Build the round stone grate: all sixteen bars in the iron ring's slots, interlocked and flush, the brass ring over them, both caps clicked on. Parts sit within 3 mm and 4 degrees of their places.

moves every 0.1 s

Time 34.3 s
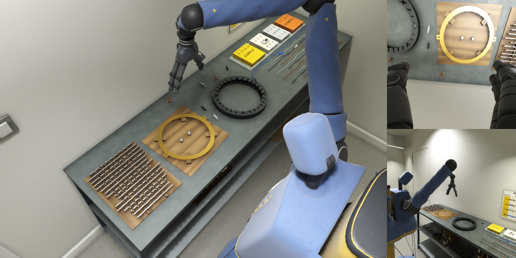C552 R492730500500600500436500423152t500408677i515590678m485590678e605635496

R500499498
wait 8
R500498498t500501500i500499500m500499500
R497498492500497500500t500505500i500495500m500495500
R492498484500493500500
R486499473500488500500t500504500i500496500m500496500
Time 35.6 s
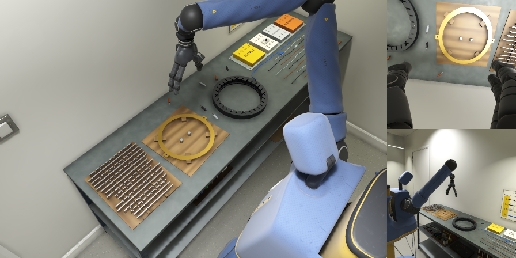C552 R491730497500600500439500421151t500412677i515586679m485586679e604635495

R481499464500484500500t500504500i500496500m500496500e481495489
R479499459500482500500t500504500i500496500m500496500e478493486
R478498457500481500500i500496500m500496500e477494485
R477499457500481500500t500503499i500497499m500497499e477495486
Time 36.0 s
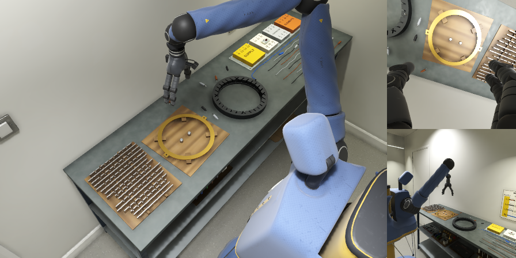C552 R482729481500600500461500408141t500417677i515581679m485581679e595631488

R477500458500481500500i500497499m500497499e476496485
R477500457500480501500t500503500i500496500m500496500e476496485
R478501457499480500500t500503500i500495500m500495500e476497485
R478502457499481500500t500504500i500495500m500495500e475498484
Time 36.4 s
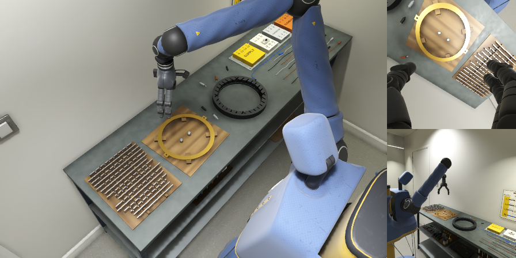C552 R473730464500600501489501401134t500420677i515576678m485576678e584629480

R477504457499481500500t500504500i500495500m500495500e474499484
R477506457500481501500t500503500i500495500m500495500e474500484
R477507457500480501500t500503500i500495500m500495500e473501483
R477510457499480501500t500503500i500495500m500495500e472502483
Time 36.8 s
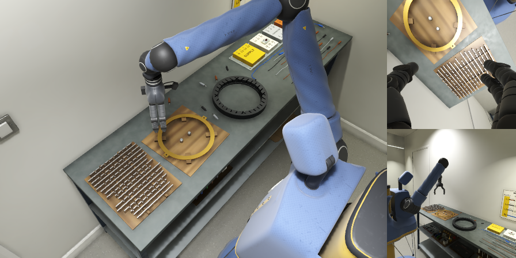C552 R463733446500600501517501401123t500425677i515570678m485570678e573628472

R477512457499481500500t500504500i500495500m500495500
R478515457499481500500t500504500i500495500m500495500
R477518457500481501500t500504500i500495500m500495500
R477521458500481501500t500504500i500495500m500495500
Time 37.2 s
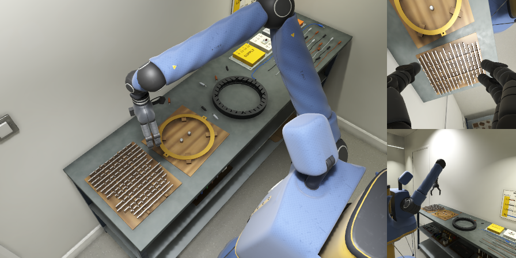C552 R453740429501600501544500410113t500429677i515565678m485565678e560629463

R478524458499481501500t500504500i500495500m500495500e468510480
R479531460499482500500t500504500i500495500m500495500
R481535463500483501500t500504500i500495500m500495500
R484540470500486501500t500505500i500495500m500495500
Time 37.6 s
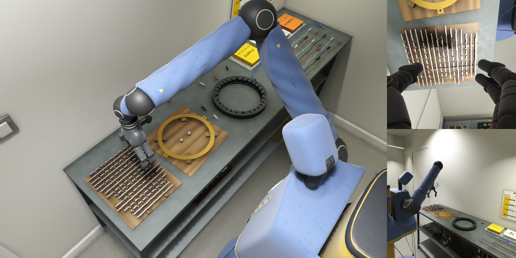C552 R444752412501600501566500425103t500434677i515559678m485559678e547634454

R488541477499490501500t500505500i500495500m500495500
R494535487499494501500t500505500i500495500m500495500e479517500
R498524494t500504500i500495500m500495500e487511502
R500512497t500504500i500495500m500495500
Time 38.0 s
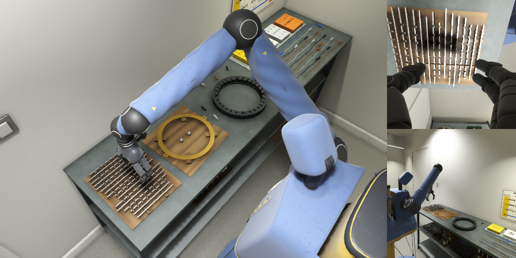C552 R441767406501600500573500432092t500439677i515554678m485554678e538640452

Rt500504500i500495500m500495500
R501499499500500500500t500504500i500495500m500495500
Rt500504500i500495499m500495499
Rt500505500i500495497m500495497
